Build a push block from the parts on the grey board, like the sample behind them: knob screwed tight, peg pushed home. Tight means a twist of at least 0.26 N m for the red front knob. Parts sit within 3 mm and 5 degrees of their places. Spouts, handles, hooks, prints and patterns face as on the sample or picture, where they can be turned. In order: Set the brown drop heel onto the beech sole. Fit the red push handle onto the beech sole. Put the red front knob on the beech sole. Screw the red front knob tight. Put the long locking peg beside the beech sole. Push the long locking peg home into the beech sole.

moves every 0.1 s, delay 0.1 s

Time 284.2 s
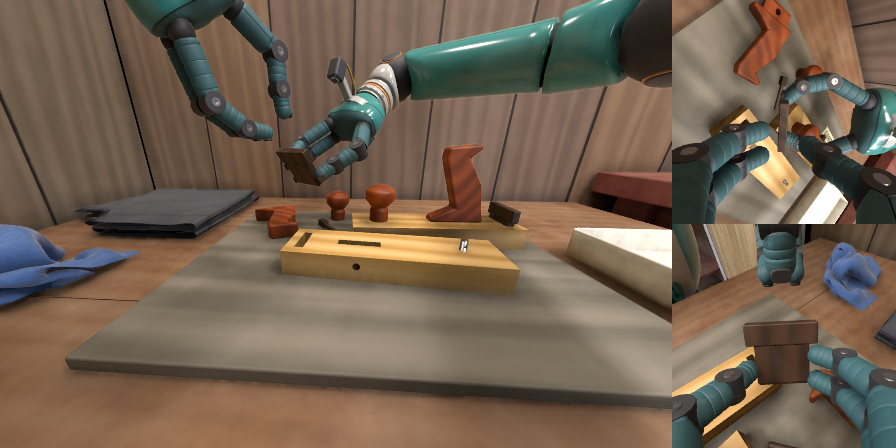C520 R491510331442558443430500571039t500471645i512527646m488527646e575477308 L481493322540581542556442559023t500521646i512481647m488481647e386454276 E495520

R500500500 L508516506500501500500
L508515507
L507514506
L506512505
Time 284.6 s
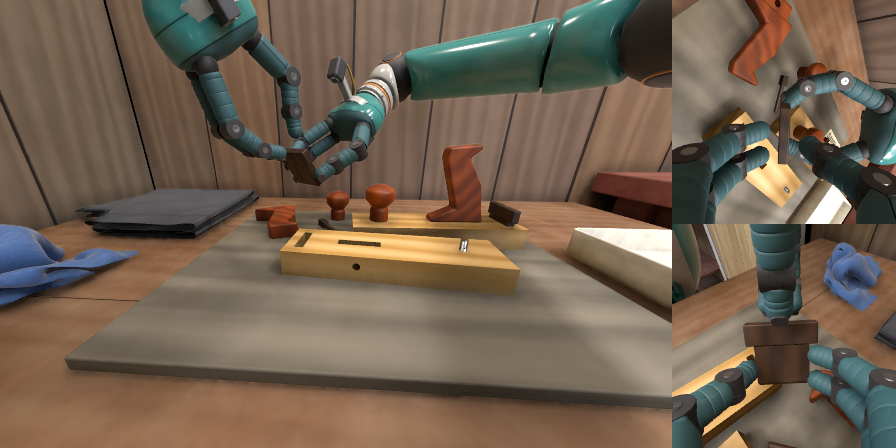C520 R491510331442558443430500571039t500471645i512527646m488527646e575477308 L484500325541581542556442559023t500521646i512481647m488481647e389459280 E495520

L503507503
L501503501
L500500500
Lt500495500i500505500m500505500
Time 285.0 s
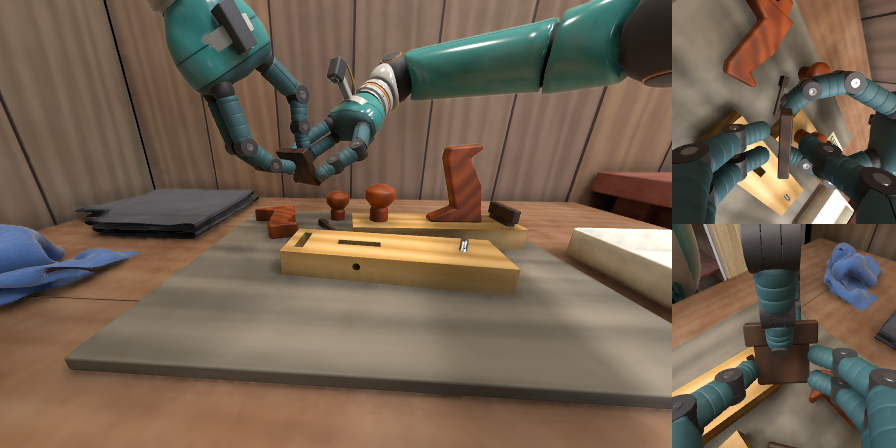C520 R491510331442558443430500571039t500471645i512527646m488527646e575477308 L485503326541581542556442559023t500521646i512481647m488481647e390460281 E495520

Lt500494500i500506500m500506500
hold
Lt500494500i500506500m500506500
Lt500494500i500506500m500506500
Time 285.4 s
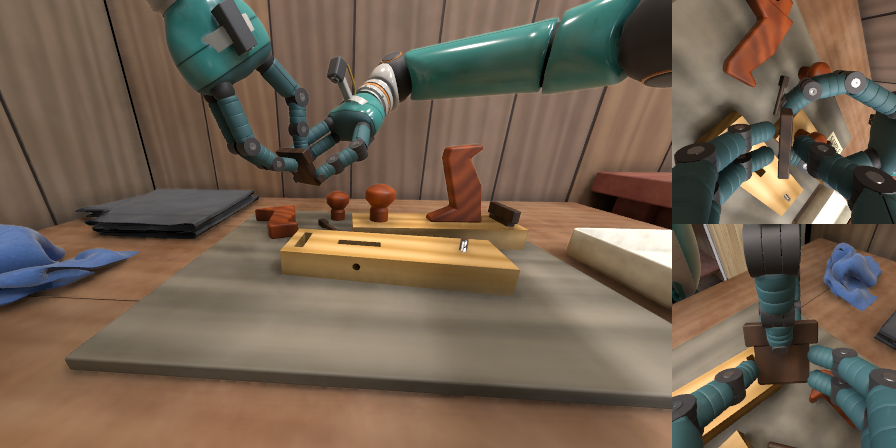C520 R491510331442558443430500571039t500471645i512527646m488527646e575477308 L486503326541581542556442559013t500516646i512485647m488485647e390460281 E495520

Lt500494500i500506500m500506500
Lt500498499i500502499m500502499
Lt500493496i500505497m500505497
Lt500487493i500510495m500510495
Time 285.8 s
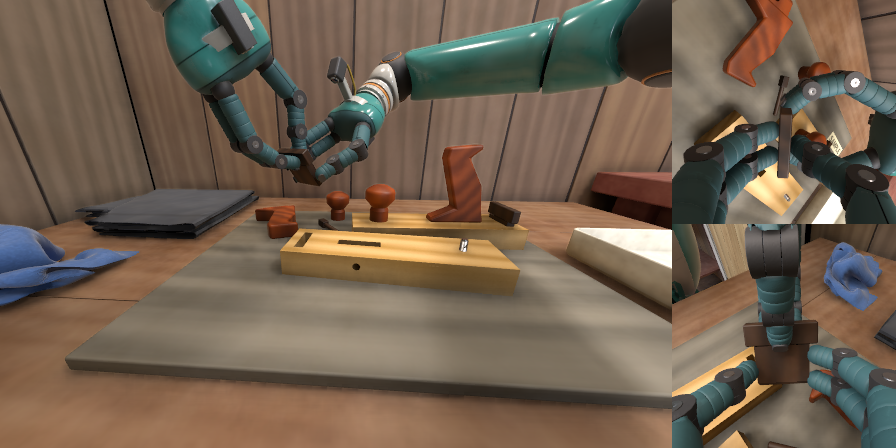C520 R491510331442558443430500571039t500471645i512527646m488527646e575477308 L485503326541581542556442559007t500513647i512489648m488489648e390460281 E495520

Lt500483491i500513494m500513494
Lt500484492
hold
hold
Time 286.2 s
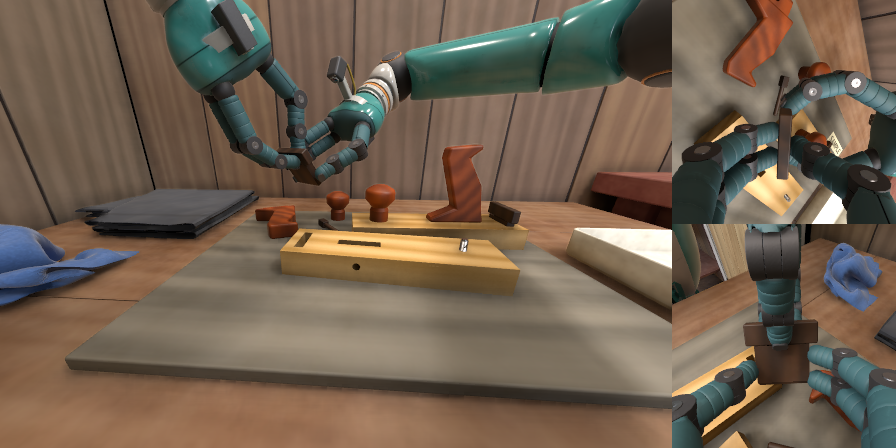C520 R491510331442558443430500571040t500470645i512527646m488527646e575477308 L486503326541581542556442559004t500511645i512489646m488490646e390461281 E495520

Rt500505499i500496499m500496499
Rt500500499i500499500m500499500
Rt500498500i500502500m500502500
Rt500497500i500503500m500503500
Rt500497500i500504500m500504500
Rt500495500i500506500m500506500
hold
Rm500504500
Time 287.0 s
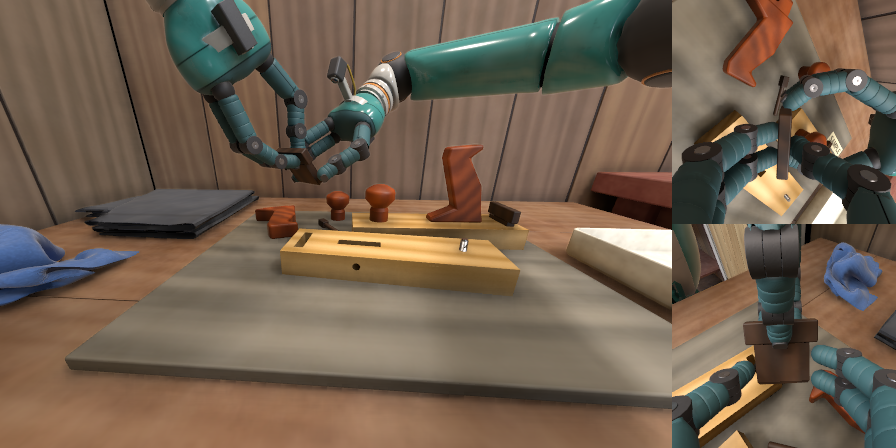C520 R491510331442558443430500571047t500466645i512531646m488531646e575477308 L486503326541581542556442559004t500511645i512489646m488490646e390460281 E495520

hold
hold
R503497503
R508492508 L500499500
R513486512501500501500 L499499500
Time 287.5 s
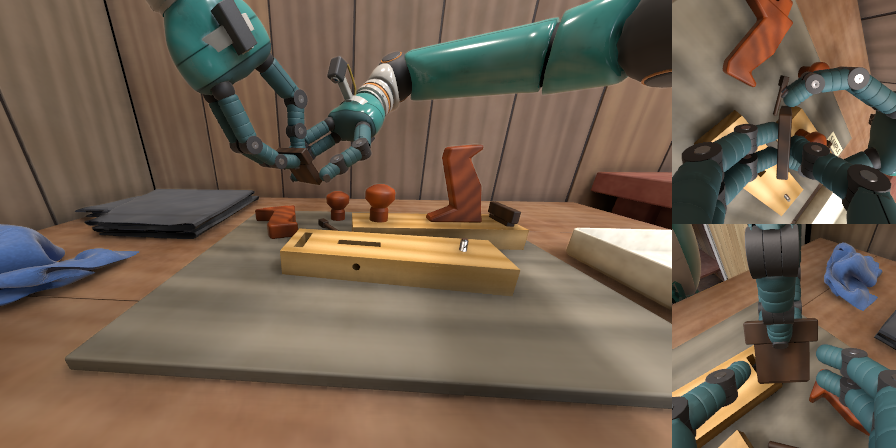C520 R491510331442558442430500571053t500464645i512534646m488535646e575477308 L486503326541581542556442559004t500511645i512489646m488490646e390460281 E495520

R516483513504500502500 L499498500
R516484509509501504500i500501500 L499499499
R513486502513501505500 L500499498500501501500
R511488496516501506500t500504500i500495500m500495500 L501500498499504504500
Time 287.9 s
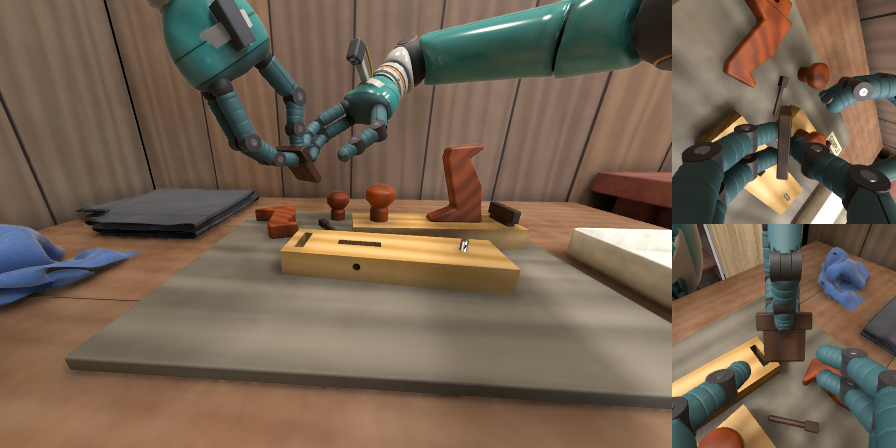C520 R497503336440559447430493571053t500464645i512534646m488535646e579474308 L485502326541581542556442559004t500511645i512489646m488490646e390460281 E495520

R510488495517501507500i500495500e535491488 L502501497499507507500
R510488495517500507500t500504500 L502503497499510509500
R510489496517500506500t500504500i500495500m500495500 L503503496499513511500
R510489496517500505500t500504500 L503503496498514512500
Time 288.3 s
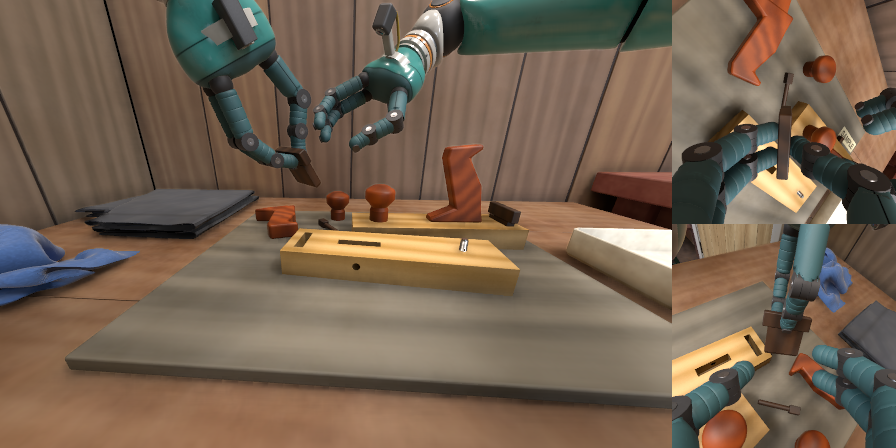C520 R501498335433565463433469567046t500467645i512531646m488531646e593470303 L486503324537585537567448553004t500511645i512489646m488490646e392459283 E495520

R510488496517500505500t500501500i500499500m500499500 L503503496498514512500
R510489495517500504500t500504500i500497500m500497500 L503503495497514512500e515491509
R510490495518500504500t500501500i500499500m500499500 L503503495497515511500e517491509
R509489496518500503500t500505499i500496499m500496499 L503503496497515511500
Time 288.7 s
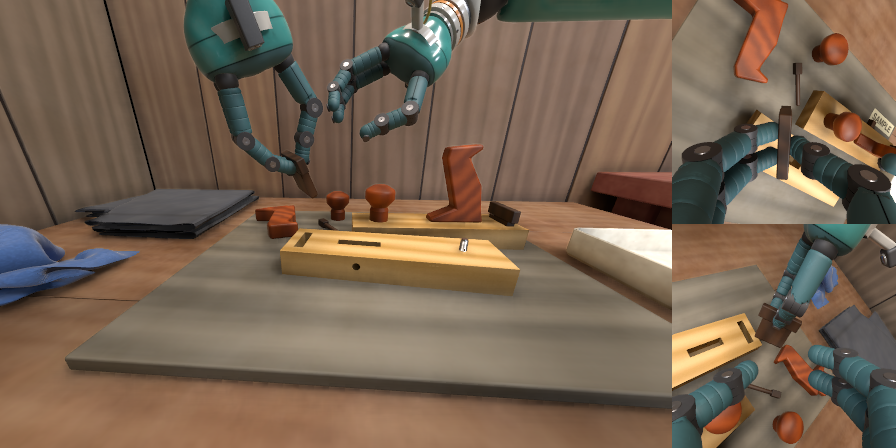C520 R506493333429567480435449557040t500470645i512528646m488528646e604468297 L487504322528592527584463539004t500511645i512489646m488490646e399456287 E495520

R509489496517500502500t500501500i500499500m500499500 L503503496497515510500
R509488496518500502500t500500501i500501501m500501501 L503503496496515510500
R510489495518500502500i500502501m500502501 L503503495496515510500
R510490495517500501500e519488481 L503503495496515510500
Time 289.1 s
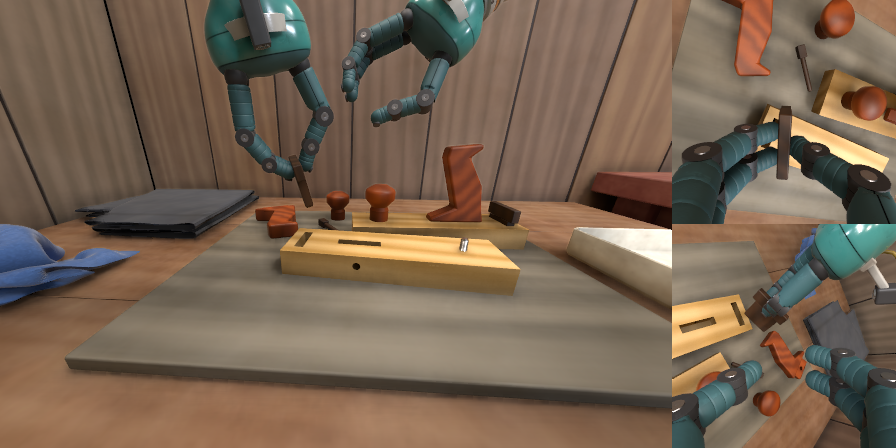C520 R510488332426567501438431538037t500473645i512526647m488526647e615464288 L488506320517597515597481518004t500511645i512489646m488490646e407453291 E495520

R509489496517500501500 L503503496495515509500
R507490497515500500500 L503504496495515508500
R506494497512500500500 L503505495494516508500
R504496498508500500500 L503508496495513507500
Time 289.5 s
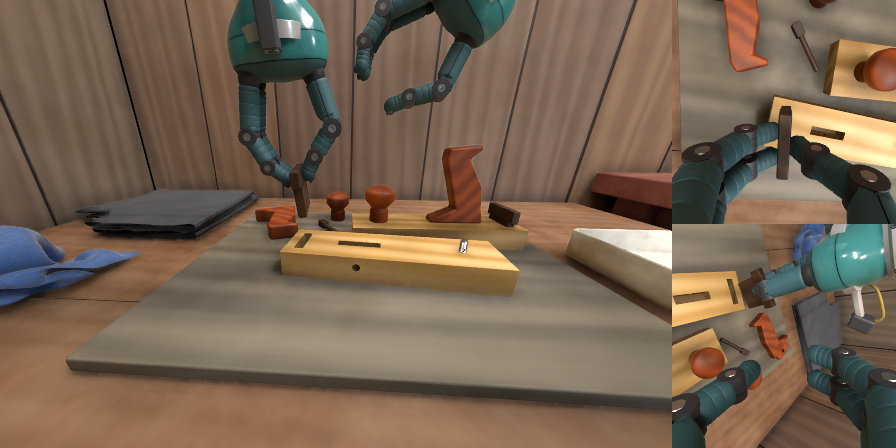C520 R514484330425565516439424521038t500472646i512527647m488527647e621460281 L489508317506600506600494496004t500511645i512489646m488490646e415453294 E495520

L502513498497509505500
L501513499498505503500
L500507500
hold
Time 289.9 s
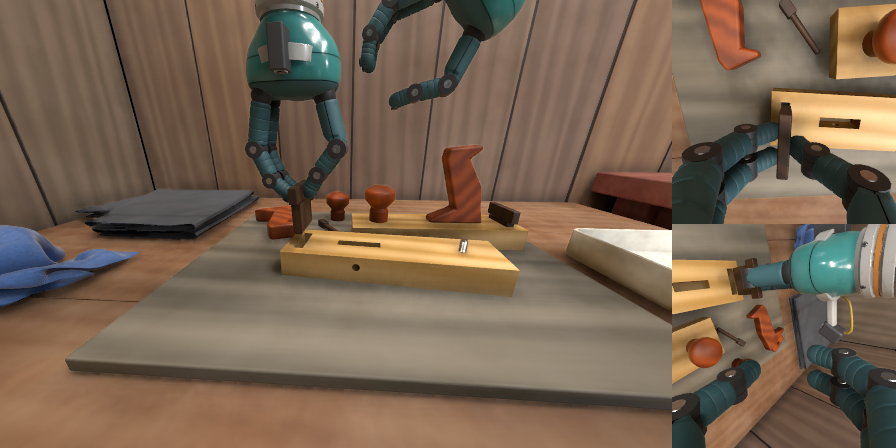C520 R515483330425564520439423517038t500472646i512527647m488527647e621460280 L490512316500600500599500484004t500511645i512489646m488490646e418455296 E495520

hold
L501504499501500501500
L501508499501500503500
L501511499
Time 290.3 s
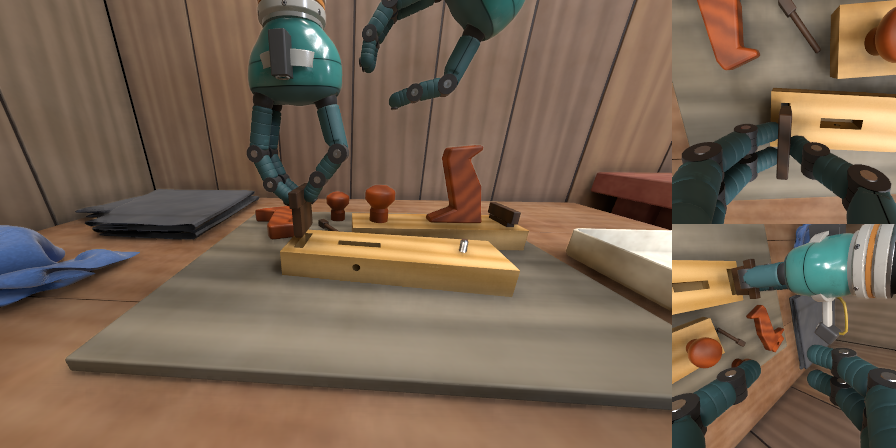C520 R514483330425564520439423517038t500472646i512527647m488527647e621460280 L490513316499600501599501484004t500511645i512489646m488490646e419455296 E495520

L500512500
L500514500
L500514500
L500513500
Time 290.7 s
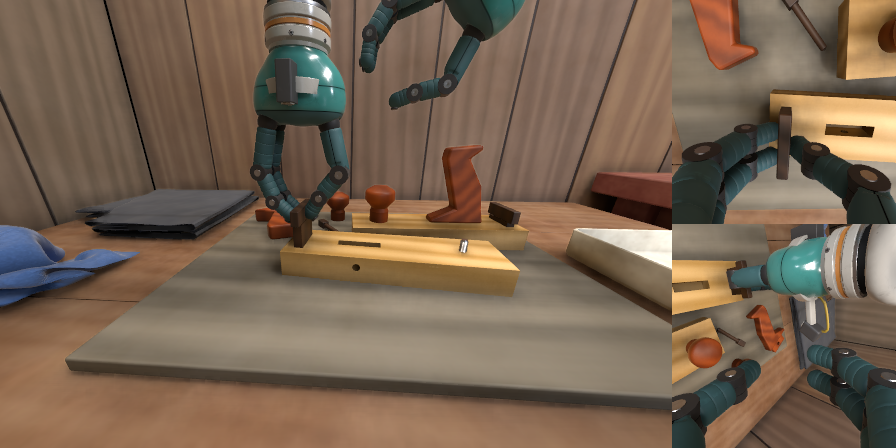C520 R514483330425564520439423517038t500472646i512527647m488527647e621460280 L490519316497600501599503484004t500511645i512489646m488490646e420459296 E495520

L500512499
L500507499
hold
L500501500
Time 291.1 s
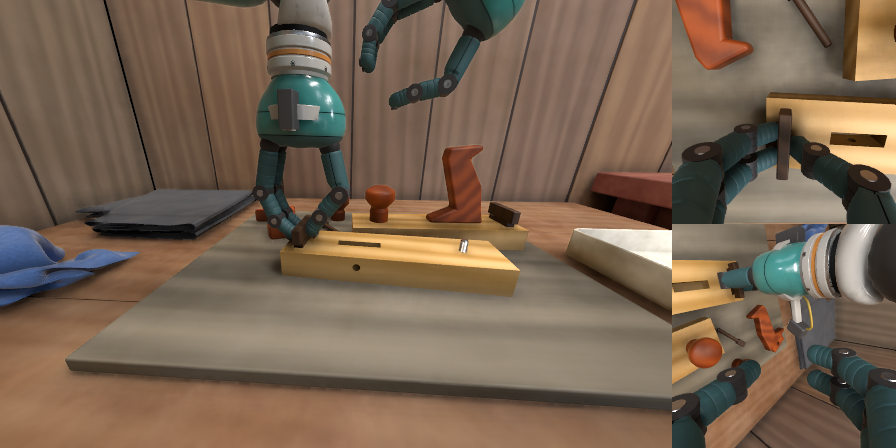C520 R514483330425564520439423517038t500472646i512527647m488527647e621460280 L490523316497600501599503484004t500511645i512489646m488490646e420460297 E495520

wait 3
L500500500t500489495i500510496m500510496
Lt500496499i500503499m500503499
Lt500501500i500499500m500499500
Lt500502500i500498500m500498500
Lt500503500i500497500m500497500
Lt500504500i500496500m500496500
Lt500507500i500493500m500493500
hold
